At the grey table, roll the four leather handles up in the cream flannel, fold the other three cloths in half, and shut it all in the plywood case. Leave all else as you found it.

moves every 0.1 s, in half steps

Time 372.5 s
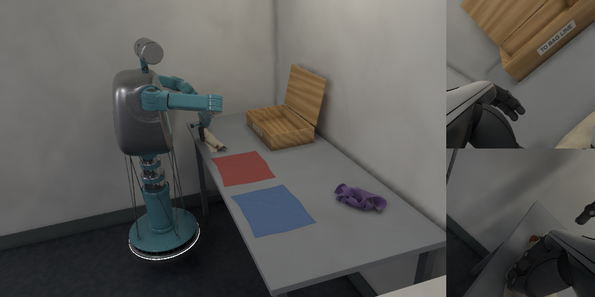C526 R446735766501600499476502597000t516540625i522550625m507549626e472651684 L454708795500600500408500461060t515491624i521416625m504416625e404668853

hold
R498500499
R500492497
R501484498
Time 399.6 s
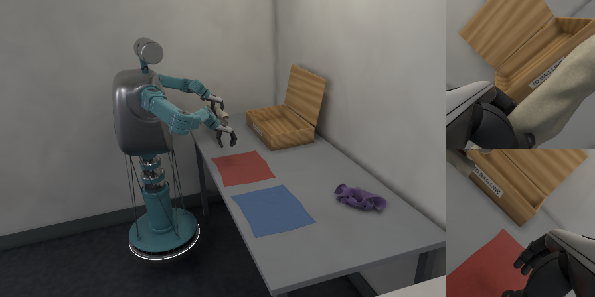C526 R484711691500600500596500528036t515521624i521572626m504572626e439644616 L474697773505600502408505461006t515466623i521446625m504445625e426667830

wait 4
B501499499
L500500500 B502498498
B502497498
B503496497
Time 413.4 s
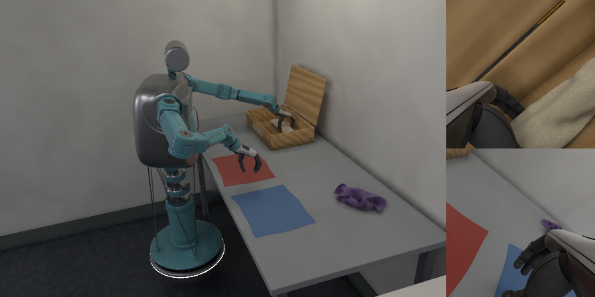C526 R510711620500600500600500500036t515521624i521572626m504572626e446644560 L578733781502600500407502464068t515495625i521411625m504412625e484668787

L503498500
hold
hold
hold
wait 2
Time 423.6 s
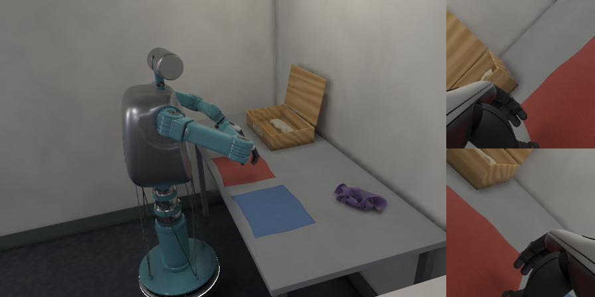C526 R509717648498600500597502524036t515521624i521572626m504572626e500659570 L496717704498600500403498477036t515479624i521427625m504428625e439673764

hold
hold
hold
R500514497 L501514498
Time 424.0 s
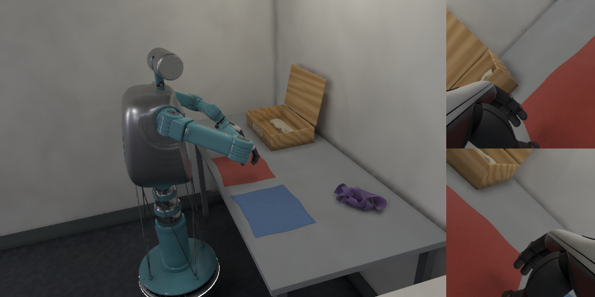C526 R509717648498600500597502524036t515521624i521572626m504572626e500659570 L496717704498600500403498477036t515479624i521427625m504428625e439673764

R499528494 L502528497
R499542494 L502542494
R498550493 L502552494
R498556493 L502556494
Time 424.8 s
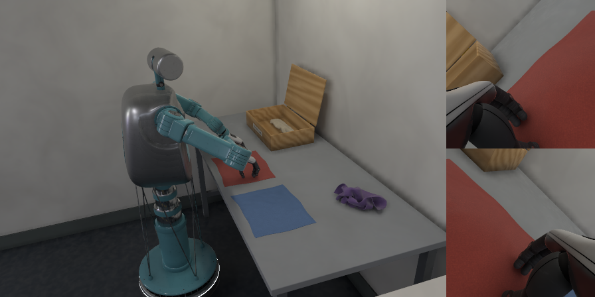C526 R509735646498600499597502524036t515521624i521572626m504572626e497667570 L496735702498600500403498477036t515479624i521427625m504428625e436680760

L500504500
hold
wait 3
R500498503 L503500500
hold
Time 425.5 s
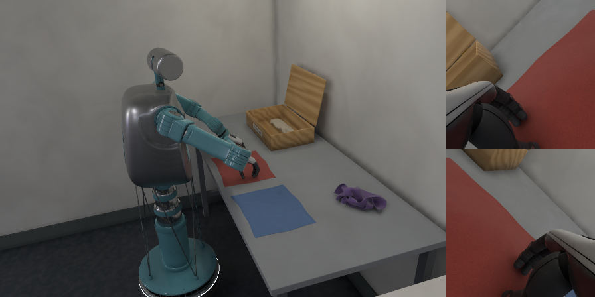C526 R509735646498600500597502524036t515521624i521572626m504572626e497667570 L497735702498600500403498477036t515479624i521427625m504428625e436681760

hold
hold
R500502500
R500506500 L500504500
R498508499 L500506500
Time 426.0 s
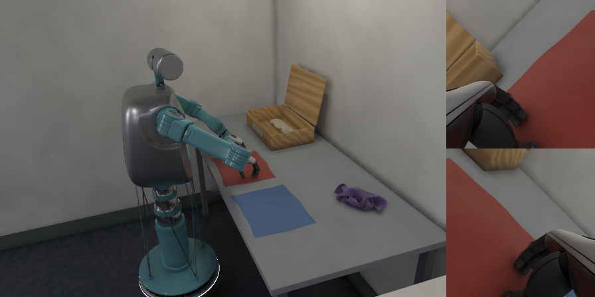C526 R509735646498600500597502524036t515521624i521572626m504572626e497668570 L497735702498600500403498477036t515479624i521427625m504428625e436681760

R498508499 L498508499
R498510499 L498510499
Li501500500
R498508499 L497508500m500499500
hold
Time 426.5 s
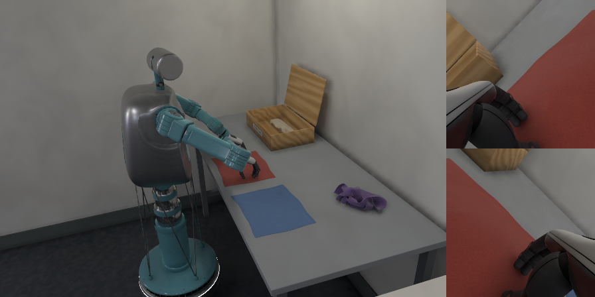C526 R509735646499600500597501524036t515521624i521572625m504572625e497668570 L497735702500600500403499477036t515479624i521428625m504428625e436681760

Rt500501500
hold
Lm500499501
Rt500503500i500497500m500498500 Lt500497500i500502500m500501500
Rt500505500i500495500m500495500 Lt500495500i500504500m500504500
Rt500505500 Lm500504500
Rt500505500i500495500m500495500 Lt500496500i500504500m500504500
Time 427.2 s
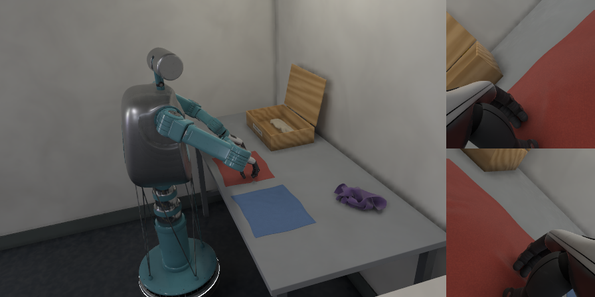C526 R509735647499600500597501524027t515525624i521568625m504568625e497668570 L497735702499600500403499477029t515475624i521431625m504432625e436681760

Rt500505500i500495500m500495500 Lt500496500i500504500m500504500
Ri500495500m500495500 Lt500496500m500504500
Rt500505500i500495500m500495500 Lt500496500i500504500m500504500
Rt500505500i500495500m500495500 Lt500496500m500504500
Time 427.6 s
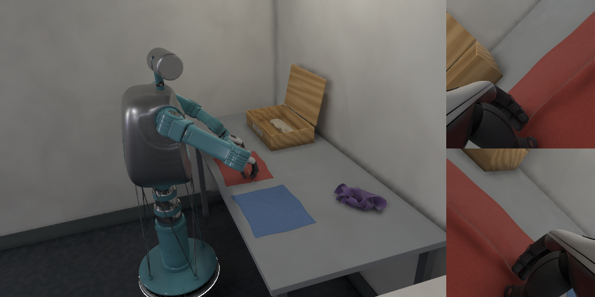C526 R509735647499600500597501524017t515530625i521562625m504562625e497668570 L497735702499600500403499477021t515471624i521435625m504436625e436681760

Ri500495500m500495500 Lt500496500i500503500m500504500
Rt500505500i500495500m500495500 Lt500496500i500503500m500504500
R501506498t500505500i500495500m500495500 Lt500495500i500503500m500504500
Rt500505500i500495500m500495500 Lt500495500i500503501m500504501
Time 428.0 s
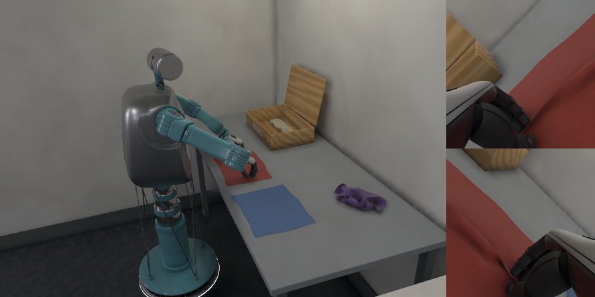C526 R509735646498600500597502524006t515535625i521556625m504556625e497668570 L497735702499600499403499477013t515468625i521439625m504441625e436681760

Rt500506500i500495500m500495500 Lt500495500i500503501m500504501
R501508498t500506500i500495500m500495500 Lt500495500i500503500m500505500
Rt500507500i500495500m500495500 Lt500495500i500505500m500505500
Rt500502499i500494499m500494500 Lt500495500i500505500m500505500
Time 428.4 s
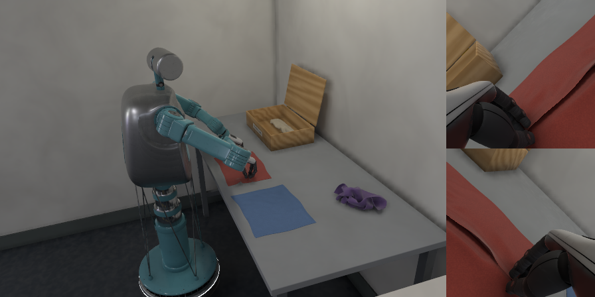C526 R509735647498600500597501524001t515536626i521553626m504552626e497668570 L497735702499600500403499477004t515463625i521443626m504446626e436681760

R500508497t501511497m500497498 Lt500494500m500505500
Rt502523492i499487495m501493496 Li500506500m500506500
Rt503533486i498482491m501491494 Lt500497499i500507499m500502499
Rt503536484i498480490m501489494 L497510500i500508499m500501499
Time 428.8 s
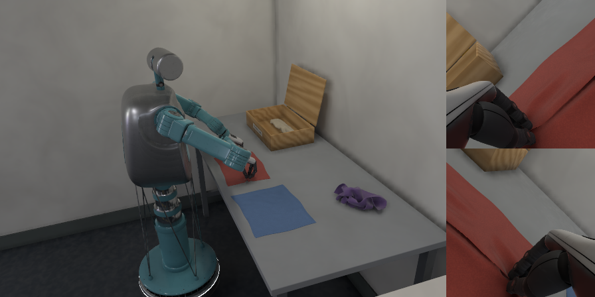C526 R509735646499600500597501524000t515537626i522550626m504551626e497668570 L497735702499600500403499477001t515464626i521448626m504448626e436681760

L497508500t500488497i500506498m500504498
Lt501477492i499512495m500508496
Lt503467486i498517491m501512494
L498508503t504466484i498517491m501512494
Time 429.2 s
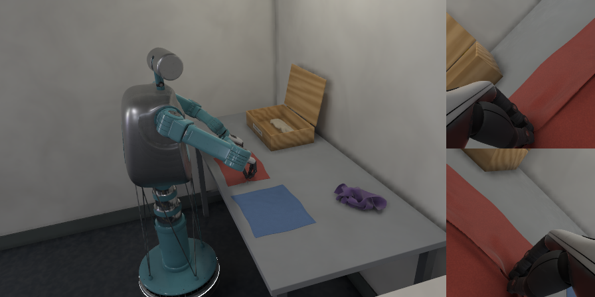C526 R509735647498600500597502524000t514538625i520551626m505551626e497668570 L497735702499600499403499477000t515461625i521452625m505450625e436681760

L498510503
R500508497 L498510503
hold
hold
R500510497
hold
R500508497
L498510503
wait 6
R500496497 L498496503
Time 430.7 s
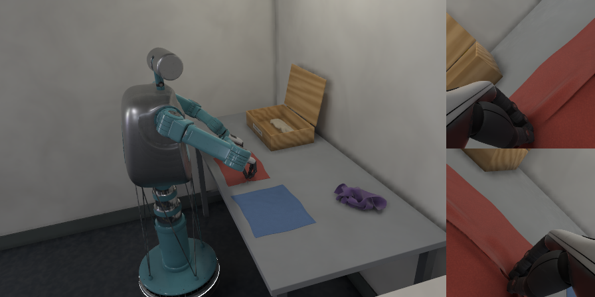C526 R509735647498600500597501524000t514538625i520551626m505552626e497668570 L497735702499600499403499477000t515461625i521453624m507450626e436681760

R501480496499502502500 L496480505500500503500
R502460497 L499462504
R500448497 L498450503
R500444497 L498446503
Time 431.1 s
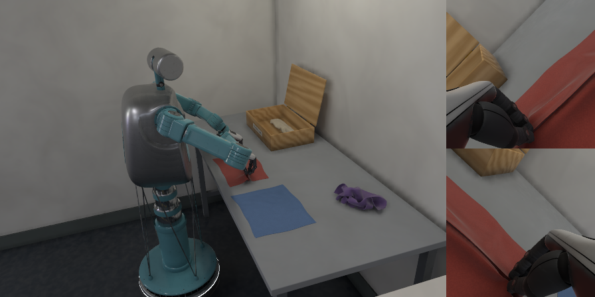C526 R509728646498600500597502523000t514538625i520551626m505552626e498665569 L496728702498600499403498477000t515461625i521453624m507450626e437679761

R501444498e511470498 L500444503
R501446498e511468498 L499444502
R501446498 L500444503
R501444498 L502446501e520472503
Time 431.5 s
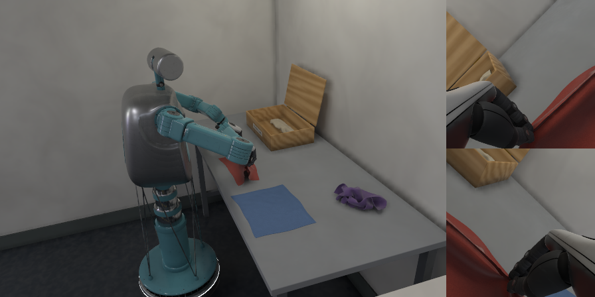C526 R509716646498600500597502523000t514538625i520551626m505552626e500659568 L496716703498600499403498477000t515461625i521453624m507450626e439675762

R500444500 L502446501502500501500
R501444498 L502444501
R501446498 L500444500
R501446498 L500444500
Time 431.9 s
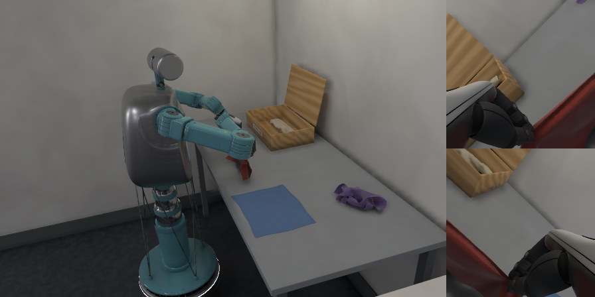C526 R509704646498600500597502523000t514538625i520551626m505552626e501654568 L497704702498600500403498477000t515461625i521453624m507450626e443669763

R500446500 L500446500
R500458500e506472505 L502458501
R500472500 L500474503
R501486498 L500486503
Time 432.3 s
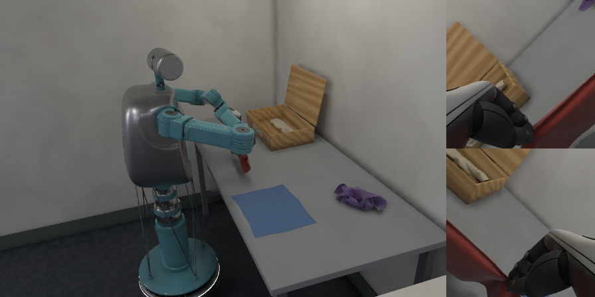C526 R509695646498600500597502523000t514538625i520551626m505552626e502648569 L497695703498600500403498477000t515461625i521453624m507450626e446666763

L500496500
hold
R500502500
hold
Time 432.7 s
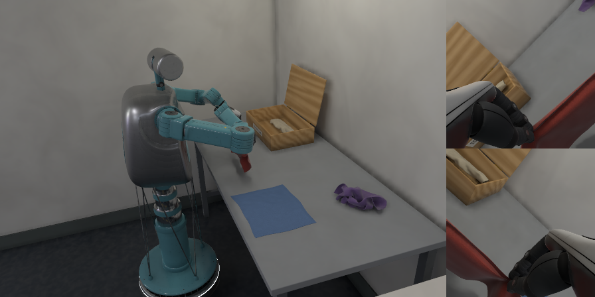C526 R509694646498600500597502523000t514538625i520551626m505552626e502648569 L497694702498600500403498477000t515461625i521453624m507450626e446665762

hold
hold
hold
hold
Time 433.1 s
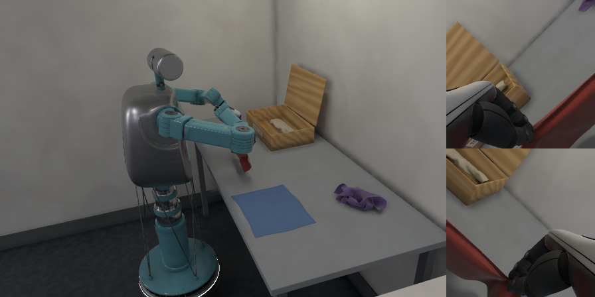C526 R509694646498600499597502523000t514538625i520551626m505552626e502648569 L497694702498600500403498477000t515461625i521453624m507450626e446665762

hold
hold
R508490503 L505488504500498500500
R517476508 L512474507
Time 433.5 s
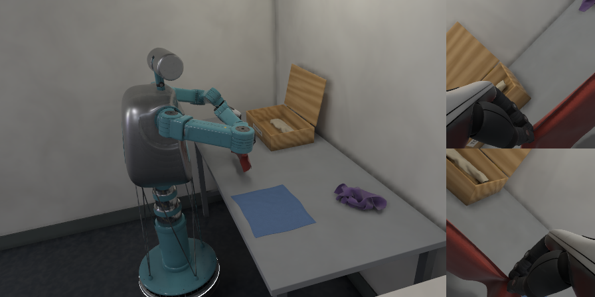C526 R510694646498600499597502523000t514538625i520551626m505552626e503648569 L497694703498600500403498477000t515461625i521453624m507450626e447665762

R526462512500498500500 L520462510500496500500e516472499
R531454516500496497500 L524456511e517460500
R536452519500496497500 L529452512500496500500e516450505
R539456522501496498500 L531456516e512456504
